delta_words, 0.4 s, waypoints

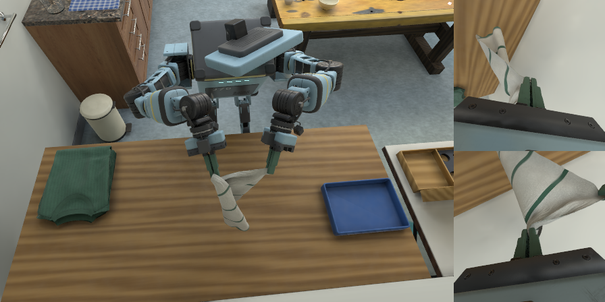R -32 720 327, 26 62 -74, 96 -26 11, 4. L 137 728 346, -22 65 -73, 38 -63 -67, 2. Base. Camera 1172, 1 87 49, 100 -1 0

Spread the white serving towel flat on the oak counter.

R right 0 tipaway 0 open 2 L right 0 tipaway 0 close 2 B500500500
